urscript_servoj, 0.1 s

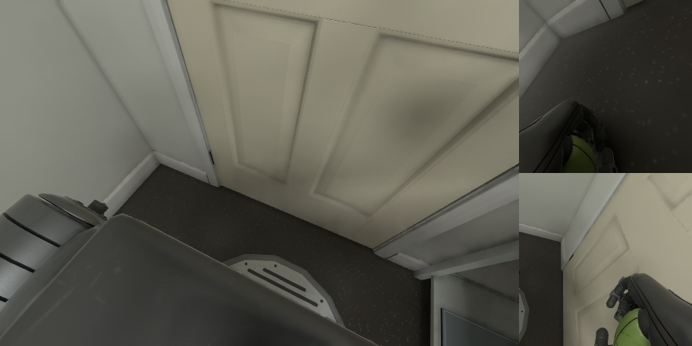R joints 135 55 -79 116 126 -82 19, 297 -132 868, 1 0 -100, 57 82 0, 18, tips 17 24 106, 17 70 108, 7 44 74, -10 40 66, -21 39 59. L joints 0 29 -84 45 -29 -45 161, 134 354 -2, -4 -5 -100, -64 -76 7, 4, tips 18 -33 106, 18 -59 108, 6 -44 67, -9 -40 60, -21 -40 54. Torso joints 15. Base. Head 25 56. Camera 83 30 972, 51 24 -83, 42 -91 0
servoj([2.3624, 0.9669, -1.3844, 2.0282, 2.2063, -1.4301, 0.3269]) # right
rq_move(208) # right
set_thumb([0.017, 0.024, 0.106]) # right
set_index([0.017, 0.070, 0.108]) # right
set_middle([0.007, 0.044, 0.074]) # right
set_ring([-0.010, 0.040, 0.066]) # right
set_little([-0.021, 0.039, 0.059]) # right
servoj([0.0047, 0.5049, -1.4737, 0.7863, -0.5113, -0.7774, 2.8043]) # left
rq_move(245) # left
set_thumb([0.018, -0.033, 0.106]) # left
set_index([0.018, -0.059, 0.108]) # left
set_middle([0.006, -0.044, 0.067]) # left
set_ring([-0.009, -0.040, 0.060]) # left
set_little([-0.021, -0.040, 0.054]) # left
set_torso([0.015])
set_base([0.000, 0.000, 0.0000])
set_head([0.4374, 0.9773])

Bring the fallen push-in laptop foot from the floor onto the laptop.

set_ring([-0.010, 0.040, 0.065]) # right
servoj([-0.0004, 0.5409, -1.4674, 0.8591, -0.4949, -0.8086, 2.7766]) # left
rq_move(255) # left
set_thumb([0.018, -0.037, 0.104]) # left
set_index([0.019, -0.052, 0.105]) # left
set_middle([0.006, -0.044, 0.064]) # left
set_ring([-0.009, -0.041, 0.057]) # left
set_little([-0.021, -0.041, 0.052]) # left
